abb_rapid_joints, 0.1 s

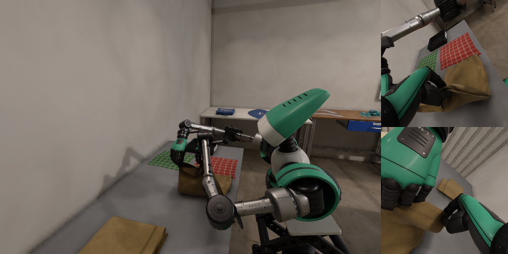R joints 104 36 -72 75 114 -78 -44, 588 -75 194, 1 8 -100, 9 99 8, 0, tips 14 45 121, 16 59 126, 4 58 125, -12 52 122, -28 54 109. L joints 89 19 -55 103 82 -86 -1, 452 -78 195, 0 1 -100, -20 98 1, 0, tips 16 -42 123, 17 -58 126, 5 -55 125, -13 -49 122, -28 -51 109. Torso joints 164. Base. Camera 340 830 681, 20 -94 -29, -98 -20 -1
T_ROB_R: MoveAbsJ [103.6,35.7,-72.0,75.3,114.4,-77.8,-44.2], vmax, fine, tool0;
T_ROB_R: g_MoveTo 0.0;
T_ROB_R: Set_thumb [13.8,45.0,121.3];
T_ROB_R: Set_index [16.4,58.7,125.8];
T_ROB_R: Set_middle [3.7,57.6,125.0];
T_ROB_R: Set_ring [-12.1,51.9,121.8];
T_ROB_R: Set_little [-27.6,54.0,109.1];
T_ROB_L: MoveAbsJ [88.9,18.8,-54.6,102.9,82.3,-85.7,-0.7], vmax, fine, tool0;
T_ROB_L: g_MoveTo 0.0;
T_ROB_L: Set_thumb [15.5,-42.3,122.9];
T_ROB_L: Set_index [16.7,-58.2,126.3];
T_ROB_L: Set_middle [4.6,-55.3,125.1];
T_ROB_L: Set_ring [-12.7,-48.8,122.0];
T_ROB_L: Set_little [-27.8,-50.6,108.9];
Set_torso [163.6];
Set_base [0.0,0.0,0.0];

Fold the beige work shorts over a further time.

T_ROB_R: MoveAbsJ [102.3,39.5,-70.0,76.1,116.0,-79.2,-46.2], vmax, fine, tool0;
T_ROB_R: Set_thumb [19.2,68.1,108.9];
T_ROB_R: Set_index [19.4,38.1,117.3];
T_ROB_R: Set_middle [4.7,49.2,121.3];
T_ROB_R: Set_ring [-12.1,52.1,121.8];
T_ROB_R: Set_little [-27.6,54.3,109.1];
T_ROB_L: MoveAbsJ [90.4,13.8,-55.7,98.1,82.6,-85.5,-3.5], vmax, fine, tool0;
T_ROB_L: Set_thumb [19.7,-70.0,108.8];
T_ROB_L: Set_index [19.9,-35.2,116.4];
T_ROB_L: Set_middle [4.1,-46.9,120.8];
T_ROB_L: Set_ring [-12.7,-49.2,121.9];
T_ROB_L: Set_little [-27.6,-51.4,108.9];
Set_base [-0.2,-0.1,0.0];
